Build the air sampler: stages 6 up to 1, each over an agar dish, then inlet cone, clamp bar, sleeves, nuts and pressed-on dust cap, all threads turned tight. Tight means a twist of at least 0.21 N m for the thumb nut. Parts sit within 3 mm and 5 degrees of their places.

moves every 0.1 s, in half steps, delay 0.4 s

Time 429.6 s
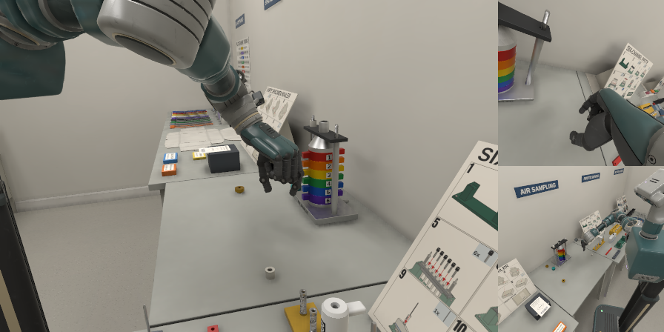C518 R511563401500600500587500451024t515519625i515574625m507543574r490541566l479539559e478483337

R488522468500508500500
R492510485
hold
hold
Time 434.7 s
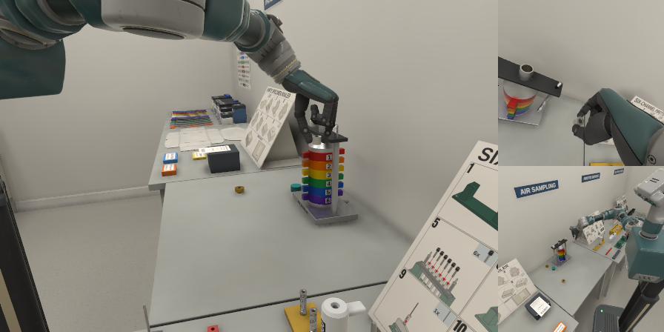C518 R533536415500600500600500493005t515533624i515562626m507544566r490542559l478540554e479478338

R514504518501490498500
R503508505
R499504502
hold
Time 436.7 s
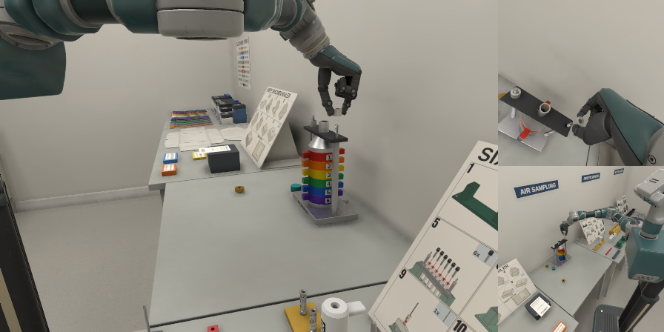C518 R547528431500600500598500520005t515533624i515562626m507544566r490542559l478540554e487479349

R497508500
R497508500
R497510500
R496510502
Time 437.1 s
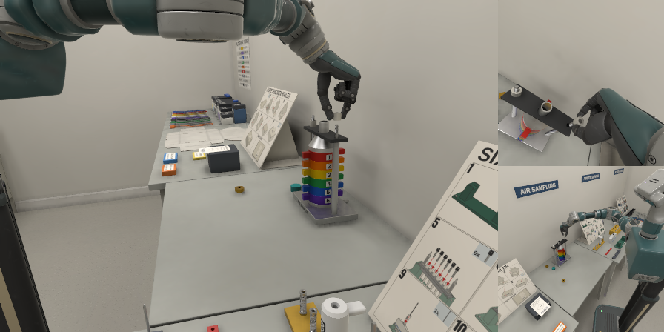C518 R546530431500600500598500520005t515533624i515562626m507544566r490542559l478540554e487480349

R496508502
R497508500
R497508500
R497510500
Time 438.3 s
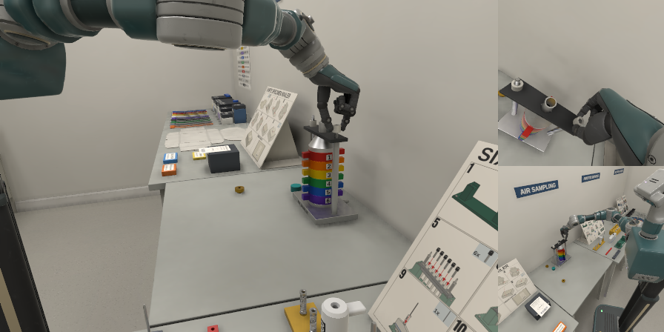C518 R546537431500600500598500520005t515533624i515562626m507544566r490542559l478540554e487482350

R497510500
R497510500
R497508500
R497498500t501505498i501494498
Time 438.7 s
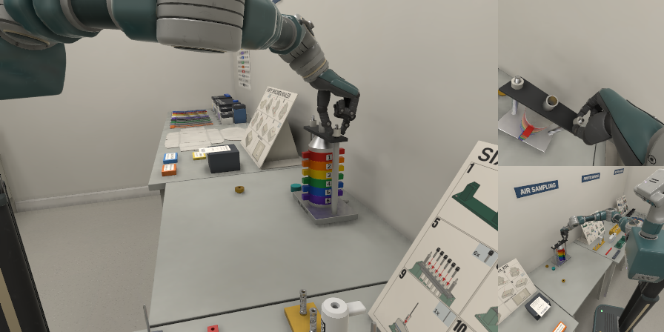C518 R546539431500600500598500520005t515533624i515562626m507544566r490542559l478540554e487482350

Rl501500499
Rt501506498i501493498m500500499
hold
hold
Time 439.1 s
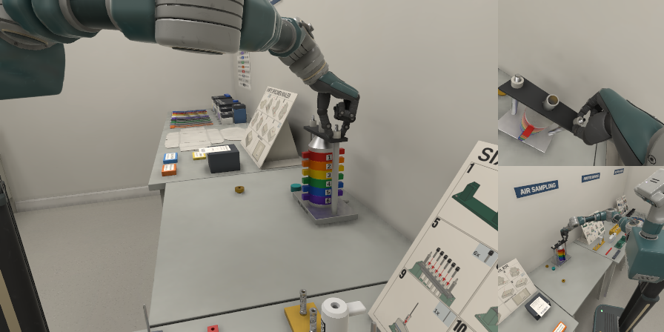C518 R546540431500600500598500521005t515533624i515561625m507544566r490542559l478540554e487483350

hold
Rt500503499i500497499
Rt500501500i500501500
Rt500499500
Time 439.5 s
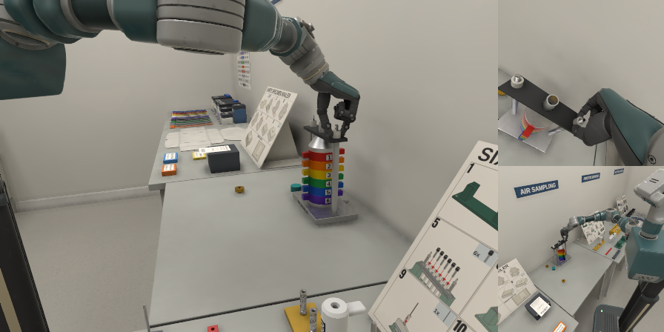C518 R547540431500600500598500521005t516532624i516561625m507544566r490542559l479540553e487483350

Rt500498500i500502500
Rt500497500i500502500
Rt500497500i500503500
Rt500492500i500509500m500499503r500500502l500500502
Rt500487500i500514500m500499505r500500503l500499504
Rt500487500i500514500m499500504r500500504
Rm499500505l500499504
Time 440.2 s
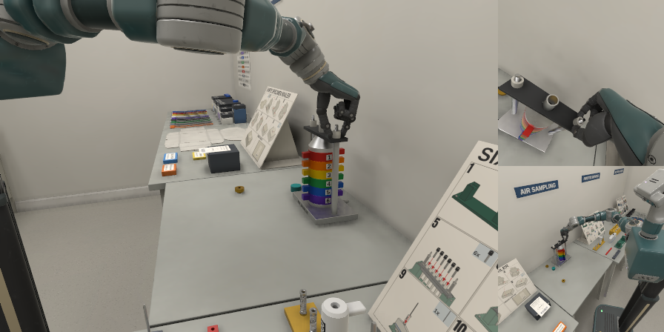C518 R547540431500600500598500520009t515530624i516563625m507544565r490542559l479540553e487483350

Rt500495500m500500504r500500502
Rm500500504r500500502
Rl501500501
hold
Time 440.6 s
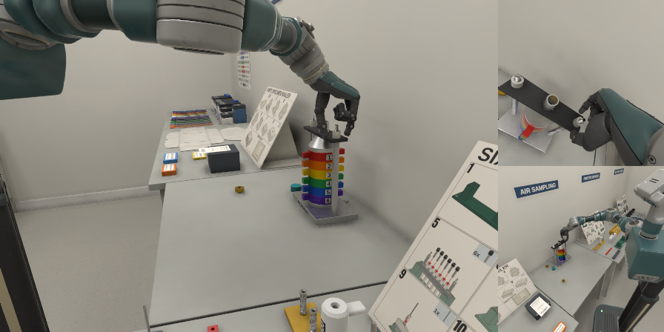C518 R547540431500600500598500520026t515519624i515576625m507543570r490541562l479540556e487483350

Rr500499501
hold
R496488502r500499501
R496472502
R492450509500498500500
R483430525500494500500
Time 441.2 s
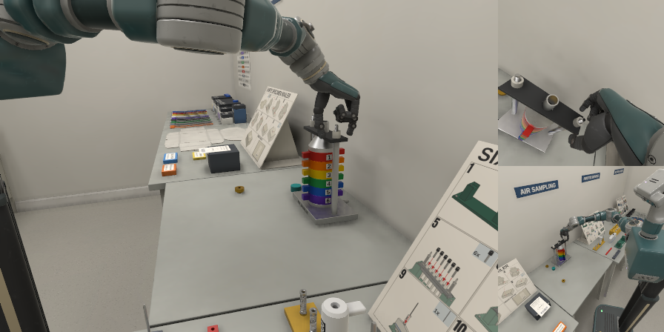C518 R547540431500600500598500520033t515514624i516580625m506544574r490541565l479539559e487483350

R471428552500488500500
R455444578498482499500
R441480589498484499500
R430520583500490500500e520512550
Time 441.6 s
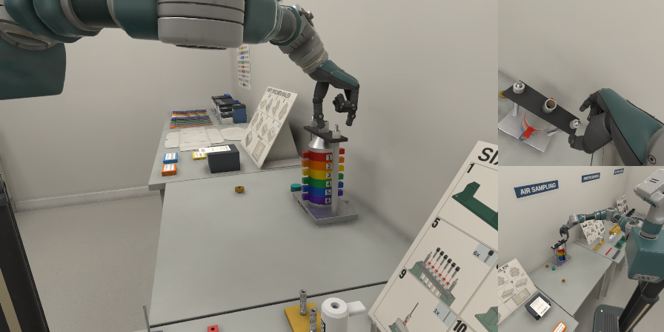C518 R546532432500600500598500521033t515514624i516580625m506544574r490540566l479539559e487482350

R425554567e514520542
R426572554500502500500e510532540
R427582547500506500500e508536542
R427582547500506500500e506544548
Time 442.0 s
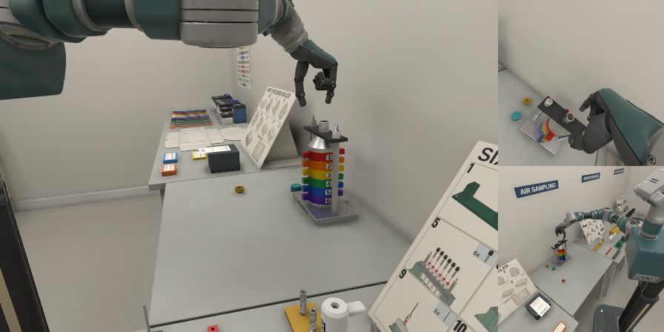C518 R536524449501600500595499532033t515514624i516580625m506544574r490540566l479539559e491481358

R427582547500506500500e503548551
R427584547500506500500e501548557
R428582546500506500500
R428582546500506500500
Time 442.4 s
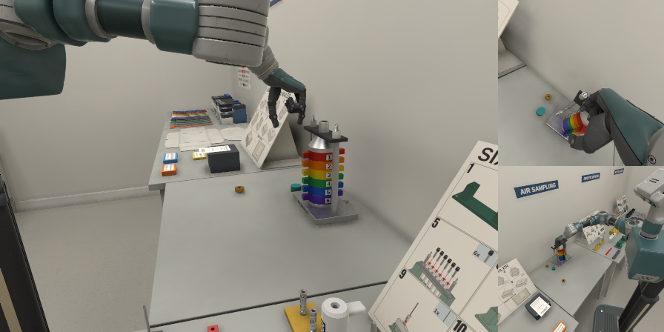C518 R520540460500600500595500530033t515514624i516580625m506544574r490540566l479539559e494487367

R428582546500506500500
R429580544500506500500
R435574541500506500500
R444562536e479542551
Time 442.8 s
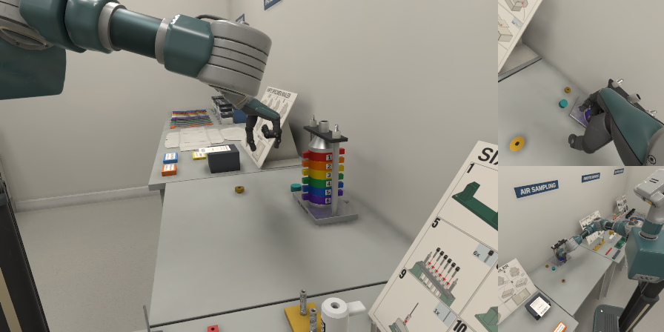C518 R505558470500600500597500526033t515514624i516580625m506544574r490540566l479539559e494497379

R458548527501502498500e484528539
R471532517501502498500
R482518508500502500500
R492506503
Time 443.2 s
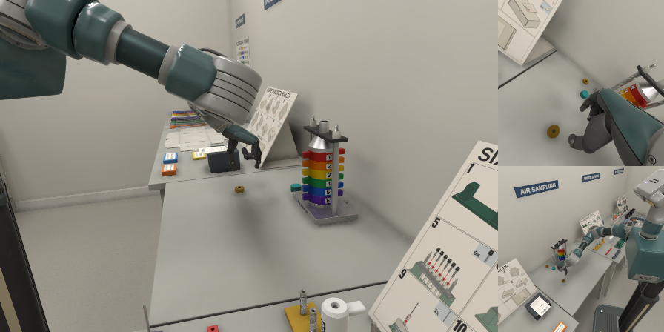C518 R491574479500600500598500522033t515514624i516580625m506544574r490540566l479539559e490510393

hold
hold
R500514500t500505500i500495500
R501532498i500496500m500500499
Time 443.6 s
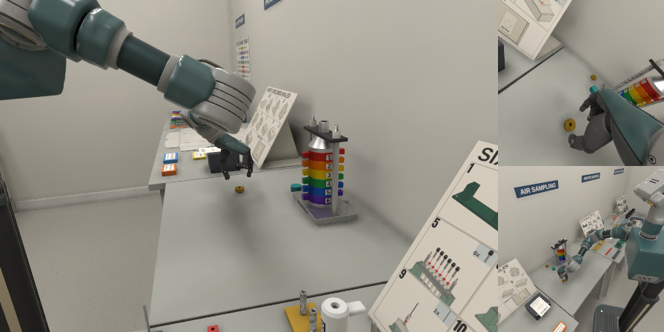C518 R485581482500600500598500520033t515514624i516580625m506544574r490540566l479539559e487515399

R500544497t500502500i500499500m500499500
R498544499t500501500i500499500m500499500
R497534500t500505500i500494500m500500499r500500499l500500499
R497522500t500501500i500499500m500501500r500500501l500500501
R497510500t500505499i500495499m500501499r500500499l500500499
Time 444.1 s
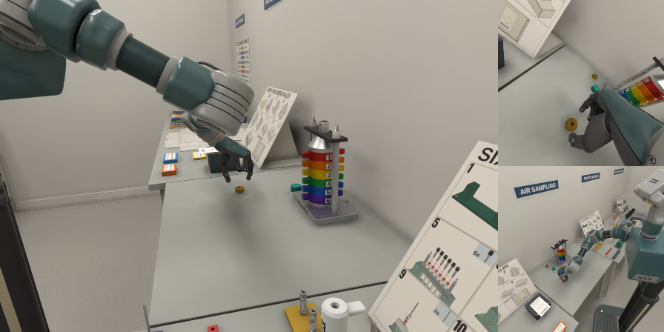C518 R486584482500600500598500521028t515517624i516576625m506544574r490540566l479539559e486517399

Rt500499500i500502500m500500501r500500501l500500501
hold
Rt500498501i499503501
Rt500501501i499499501
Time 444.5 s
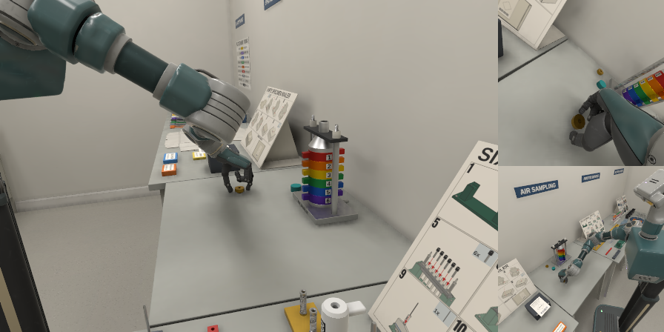C518 R486592482500600500598500521023t515520624i516573625m506543573r490540565l479539559e484520399

R498500499t500507500i500493500
R498500499t500502500i500497500
R498500499t501509498i501491498m500500499r500500499l500500499
Rt501514497i502486497m500500497r500500497l500500497
R497498500t501518496i502483496l501500497
Rm500500497r500500497
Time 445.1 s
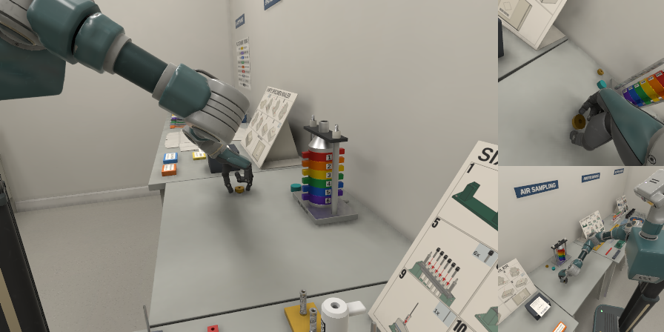C518 R486591482500600501598500521022t515521625i515572626m506543574r490540566l479539560e484520399

Rt501515496i501485496m500500497r500500497l501501497
R497496500t502516496m500500497
R497480500m500500497r500500497
R501458498m500500497r500500497l500500498e513478498
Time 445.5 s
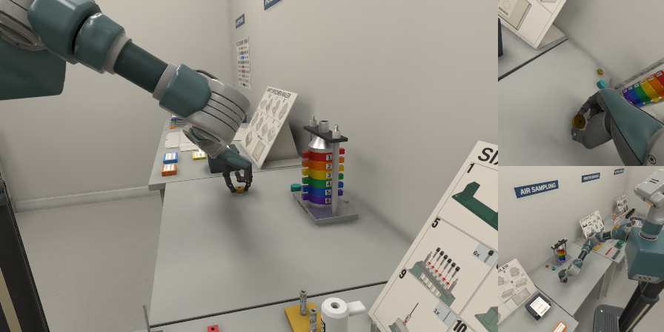C518 R486592482500600500598500521013t515527624i516566625m506543572r490540564l479539558e484520399

R514430496e524462491
R531410492i503484495m500500497r500501497l500500498e530452481
R547400488500498500500e531448471
R563400483e529444464
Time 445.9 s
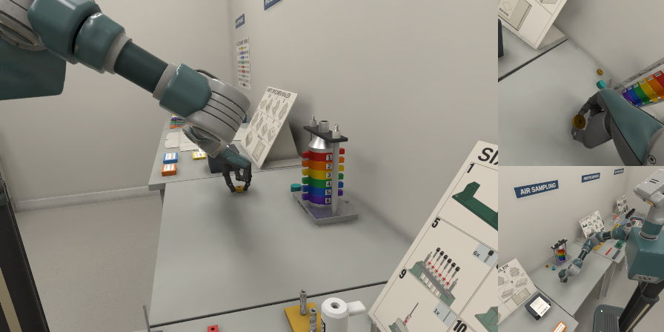C518 R486590482500600500598500521012t515528624i515566625m506543568r490540561l479540555e484520399

R570404481500496500500m500501498r499501499l500501499e526442461
R572408481e522444463
R575408481e518446465
R575408481500498500500m500501499r500501499l500501499e514448469
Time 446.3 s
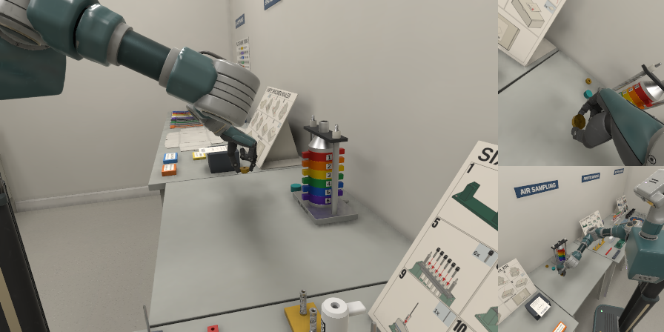C518 R492573481500600500598500521012t515528624i515566625m506543565r491541558l479540553e490510395

R575408481500496500500
R575410478
R575414475
R576420474500502500500
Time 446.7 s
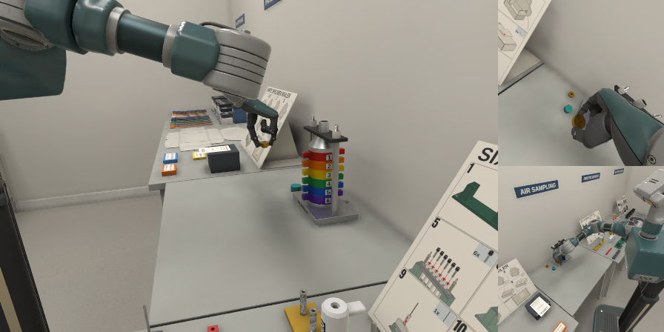C518 R509553476500600500597500523013t515528624i516566625m506544563r490542557l478541552e495498387

R570440471500504500500
R559466472500506500500
R537494479498506499500e501488493
R516512490e500496494
